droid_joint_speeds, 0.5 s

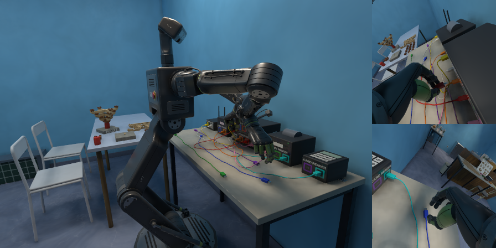R joints 99 69 -132 132 -124 103 -8, 298 -404 95, 8 -9 -99, -20 -98 8, 24, tips 15 27 124, 24 66 125, 6 66 125, -10 40 66, -22 40 59. L joints 86 -13 -107 75 -94 115 9, 407 -30 118, 16 9 -98, 14 -99 -7, 5, tips 15 -35 124, 24 -56 126, 7 -55 125, -10 -43 56, -22 -42 51. Torso joints 434. Base. Camera -275 -993 444, 35 91 -24, 93 -37 -5

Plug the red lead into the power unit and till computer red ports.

[0.00, 0.00, 0.00, 0.00, 0.00, 0.00, 0.00, 0.75, 0.000, 0.000, 0.000, 0.000, 0.000, 0.000, 0.000, 0.000, 0.000, 0.000, 0.000, 0.000, 0.000, 0.000, 0.000, -0.03, 0.00, 0.03, -0.05, -0.06, 0.02, -0.05, 1.00, -0.002, 0.011, 0.006, 0.002, -0.007, 0.004, 0.001, -0.004, 0.004, 0.000, 0.000, 0.000, 0.000, 0.000, 0.000, 0.000, 0.000, 0.000, 0.000]
